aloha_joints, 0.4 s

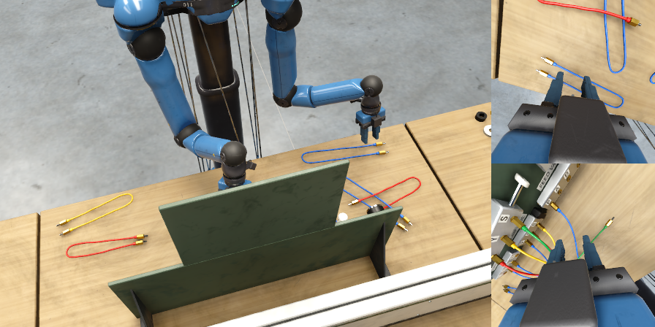R joints -26 13 114 -16 -112 57, 509 -69 209, 33 -12 -94, -61 -78 -12, 37. L joints 59 -4 122 12 -108 -44, 298 491 133, 25 4 -97, 17 -99 0, 37. Torso joints 833. Base. Camera 1206 -140 1473, -57 10 -82, 24 97 -6
[1.026, -0.067, 2.125, 0.206, -1.879, -0.774, 0.40, -0.454, 0.233, 1.996, -0.275, -1.955, 0.996, 0.40, 0.833, 0.000, 0.000, 0.000]

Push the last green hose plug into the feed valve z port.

[1.023, -0.066, 2.123, 0.205, -1.878, -0.772, 0.40, -0.420, 0.130, 1.939, -0.350, -1.941, 1.488, 0.40, 0.833, 0.000, 0.000, 0.000]
